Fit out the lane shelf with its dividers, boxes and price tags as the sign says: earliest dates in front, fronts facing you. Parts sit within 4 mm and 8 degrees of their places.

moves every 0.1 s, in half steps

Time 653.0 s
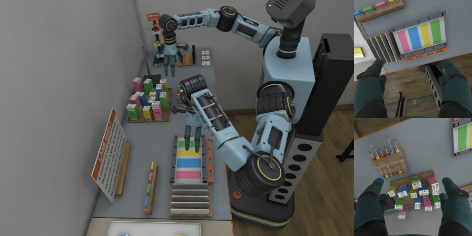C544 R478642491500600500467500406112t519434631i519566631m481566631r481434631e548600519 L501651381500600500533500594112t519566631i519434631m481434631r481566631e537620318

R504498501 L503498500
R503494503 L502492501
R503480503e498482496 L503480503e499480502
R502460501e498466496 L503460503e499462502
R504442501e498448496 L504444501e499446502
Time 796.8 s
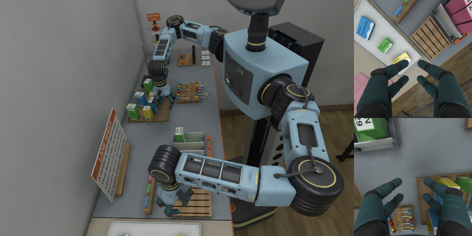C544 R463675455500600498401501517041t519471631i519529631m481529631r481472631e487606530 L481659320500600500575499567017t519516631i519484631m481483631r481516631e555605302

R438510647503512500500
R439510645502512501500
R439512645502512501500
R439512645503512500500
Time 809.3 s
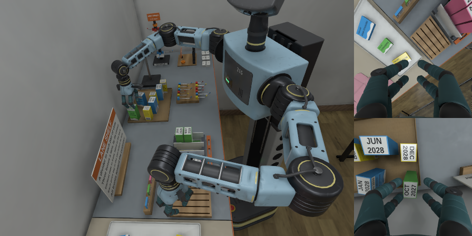C544 R414680473500600500481500402041t519471631i519529631m481528631r481471631e476609515 L481659320500600500575500567017t519516631i519484631m481483631r481516631e555605302

R481500513
hold
hold
hold
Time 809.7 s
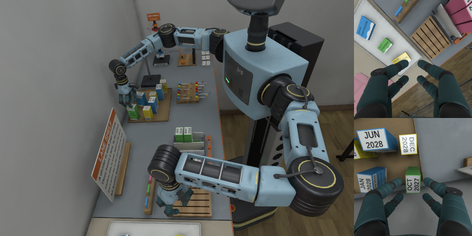C544 R411681475500600500475500403041t519471631i519529631m481528631r481471631e475610514 L481659320500600500575500567017t519516631i519484631m481483631r481516631e555605302

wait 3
R503498497
Re497492492 Le496498502
hold
hold
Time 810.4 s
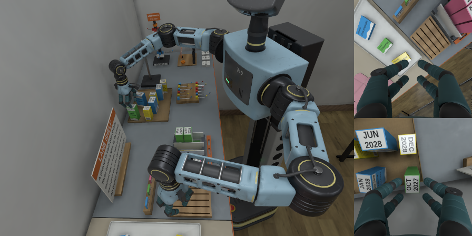C544 R411681474500600500475500403041t519471631i519529631m481528631r481471631e475609514 L481659320500600500575499567017t519516631i519484631m481483631r481516631e555605302

hold
hold
hold
R503508503
R503516503
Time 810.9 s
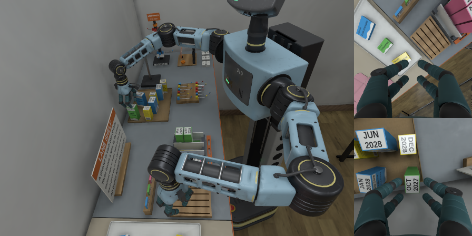C544 R411681474500600500475500403041t519471631i519529631m481528631r481471631e475609514 L481659320500600500575499567017t519516631i519484631m481483631r481516631e555605302

R503528503
R503534503502498501500t500505500i500495500m500496501r500504501
R503532503
R503524503r500504501
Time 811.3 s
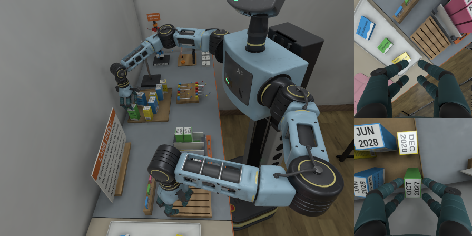C544 R411686475500600500476500403035t519475631i519526631m481526631r481474631e475611513 L481659320500600500575499567017t519516631i519484631m481483631r481516631e555605302

R503514500t500503499i500495499m500496499r500504499
Rt500506498i500490497m500491497r500509497
Rt500508498i500488497m500489497r500511497
R502502501r500510497
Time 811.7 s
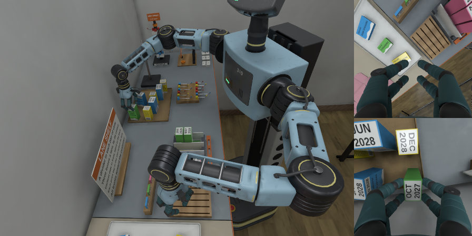C544 R411687474500600500476500403031t519476631i519524631m481524631r481476631e475611513 L481659320500600500575500567017t519516631i519484631m481483631r481516631e555605302

Ri500488497m500490497r500510497
Rt500507498i500489497
Rt500506498i500490497m500491498r500509498
Rm500492498r500508498
hold
Rt500507498i500488497m500490497r500510497
R503498503t500508498m500489497r500511497
R504486501
R507468498500498500500
R516436490500492500500
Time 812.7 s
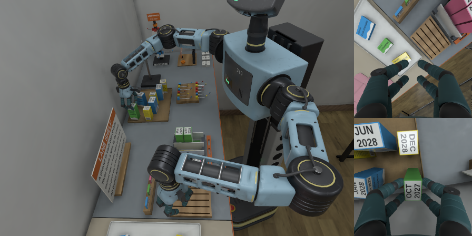C544 R412685474500600500477500403031t519477630i519523631m481523631r481476631e475611513 L480659320500600500575499567017t519516631i519484631m481483631r481516631e555605302

R528408482499486502500
R543390474500478503500
R556384469500472503500
R572398459500462503500
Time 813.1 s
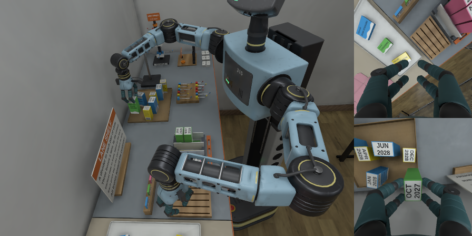C544 R417671471498600500486500401031t519477630i519523631m481523631r481476631e478605518 L481659320500600500575499567017t519516631i519484631m481483631r481516631e555605302

R587420448500454503500
R604446437502446504500
R615464430503440505500
R623476424503434505500
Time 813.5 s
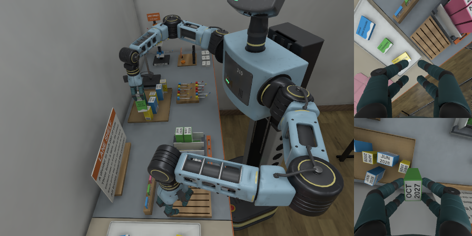C544 R431660462495600500513501401031t519477630i519523631m481523631r481476631e481602522 L481659320500600500575499567017t519516631i519484631m481483631r481516631e555605302

R626482424505432504500e500484497
R627484422505432504500e492482485
R629486421505432504500e485480477
R629486421505432504500e479480463
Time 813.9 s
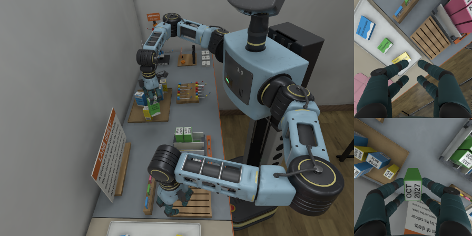C544 R453658448491600501551505414030t519477630i519523631m481523631r481476631e481600521 L481659320500600500575499567017t519516631i519484631m481483631r481516631e555604302

R627486422505432504500e475476455
R629486423507432504500
R629486423507432504500
R629488423509432505500i500487496
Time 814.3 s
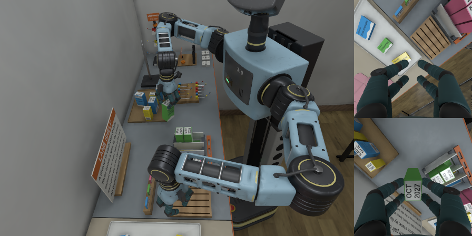C544 R472655436488599501578510439030t519477630i519523631m481523631r481476631e477596513 L481659320500600500575499567017t519516631i519484631m481483631r481516631e555604302

R627490422507432504500
R630496422509432505500
R627500422509434505500
R618508430507438504500
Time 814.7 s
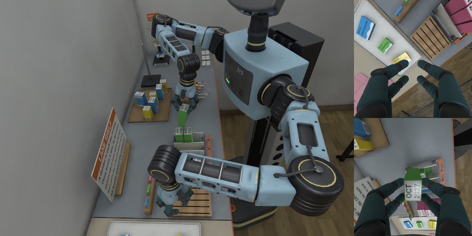C544 R492655423484599501594516471030t519477630i519523631m481523631r481476631e471591495 L481659320500600500575499567017t519516631i519484631m481483631r481516631e555604302

R605516439509446502500
R579522457506460500500
R553522472503474500500
R527516487500486500500
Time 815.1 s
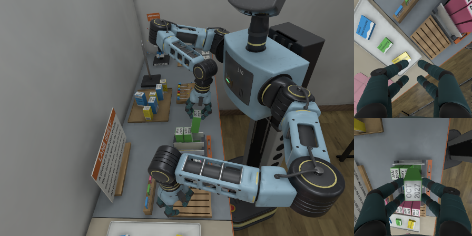C544 R503658416482598501598518493030t519477630i519523631m481523631r481476631e470590478 L481659320500600500575499567017t519516631i519484631m481483631r481516631e555604302

hold
hold
R504500501
hold
hold
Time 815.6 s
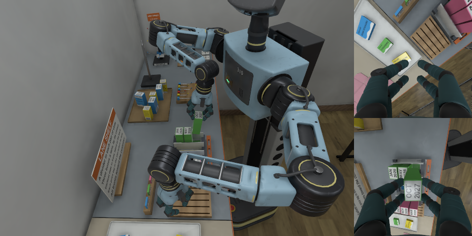C544 R504659415482598501598518494030t519477630i519523631m481523631r481476631e470590476 L481659320500600500575499567017t519516631i519484631m481483631r481516631e555604302

hold
hold
R500500506
hold
hold
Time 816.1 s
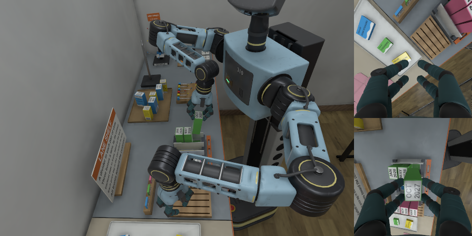C544 R504659416482598501598518494030t519477630i519523631m481523631r481476631e470590476 L481659320500600500575499567017t519516631i519484631m481483631r481516631e555604302

hold
hold
R502504504500498500500
R502510504
R502530504
